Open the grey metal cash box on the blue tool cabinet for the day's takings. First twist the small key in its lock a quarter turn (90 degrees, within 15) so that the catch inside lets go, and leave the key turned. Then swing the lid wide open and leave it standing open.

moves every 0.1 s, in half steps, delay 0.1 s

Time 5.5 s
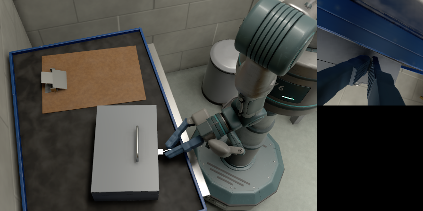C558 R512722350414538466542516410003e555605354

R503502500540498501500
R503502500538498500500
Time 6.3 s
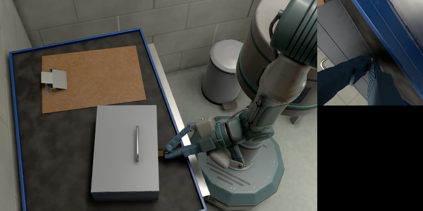C558 R513723350413548492540562433002e566597350

R503504502540498498500
R502504504540498498500
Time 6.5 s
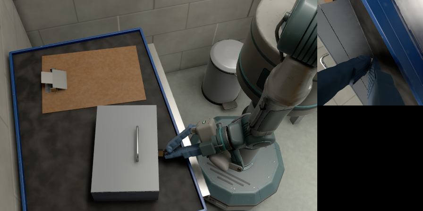C558 R513723350412548499540571442002e568597349

R503504505540498498500
R503504505540498498500
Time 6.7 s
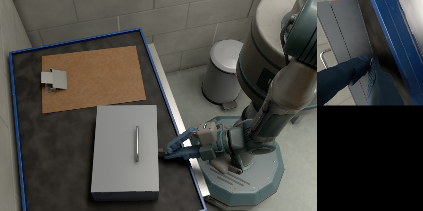C558 R513723351412547505539579453002e570598347

R503504505538498497500
R502506507541500496500
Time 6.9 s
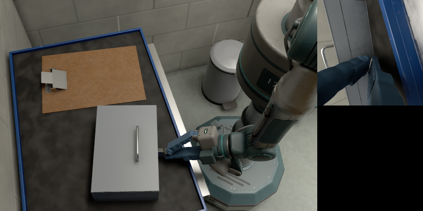C558 R512723351412545512539585464002e572599346

R502506507541500496500
R504506508541500496500
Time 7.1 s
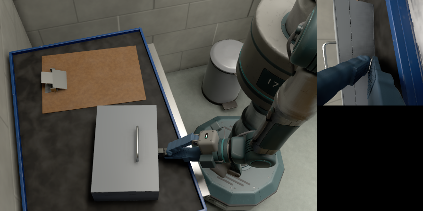C558 R512723351411543519538589477002e573601344

R504504508538500497500
R503504510532500497500
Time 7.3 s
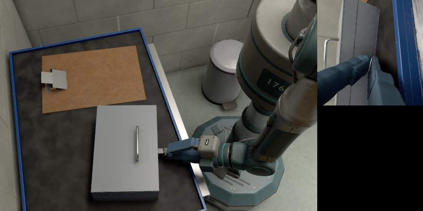C558 R512723351411539524538592489002e574603343

R503504510525500497500
R504506508517500495500
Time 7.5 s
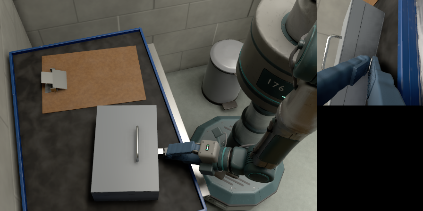C558 R512723351411536528537593499002e574605342

hold
hold
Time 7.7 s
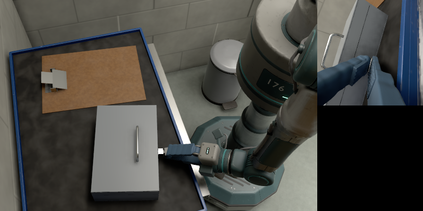C558 R512723351411535529537593503002e575606342

R502506507501500496528
hold
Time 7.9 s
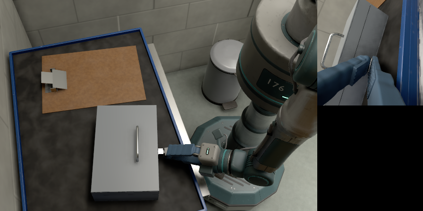C558 R512723351411535529537593504002e575606342

hold
hold
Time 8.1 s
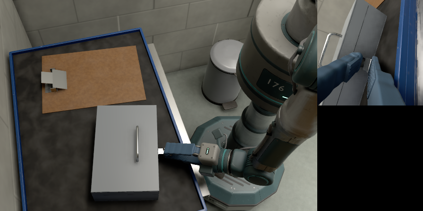C558 R513724352411536530538592504034e574606342

R503496502
R510496500
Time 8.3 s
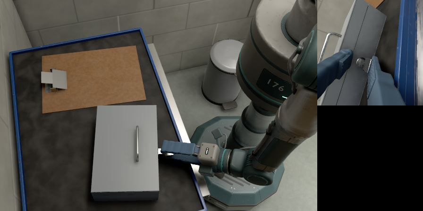C558 R513724352412536530539592504034e574606342

R520496498498500499500
R533494490496496492500
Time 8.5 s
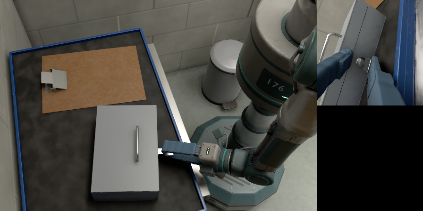C558 R514724352412536530539592504034e575606342

R541490486492488484500
R529484492489484479500
